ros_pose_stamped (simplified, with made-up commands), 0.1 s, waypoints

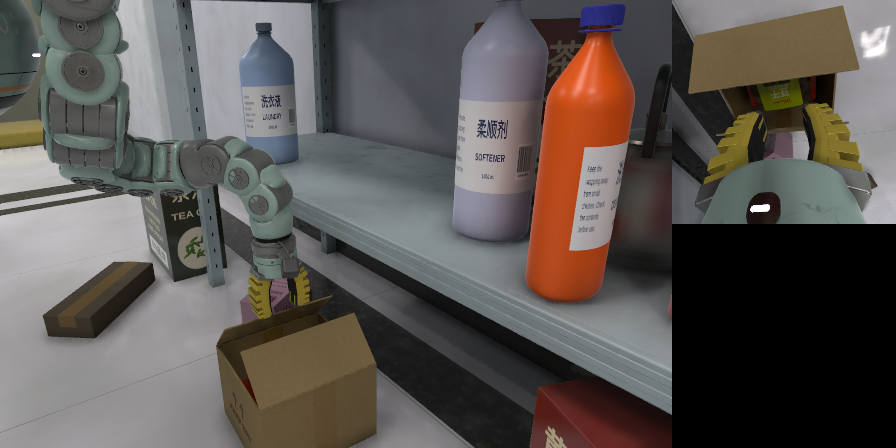R 445 60 259, 3 2 -100, -91 -42 -3, 41. Camera 471 -644 651, 9 93 -34, 99 -11 -3
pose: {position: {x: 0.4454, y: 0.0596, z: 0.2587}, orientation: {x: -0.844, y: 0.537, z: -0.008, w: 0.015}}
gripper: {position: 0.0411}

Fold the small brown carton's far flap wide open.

pose: {position: {x: 0.4559, y: 0.0663, z: 0.2197}, orientation: {x: -0.847, y: 0.532, z: -0.008, w: 0.015}}
gripper: {position: 0.0396}
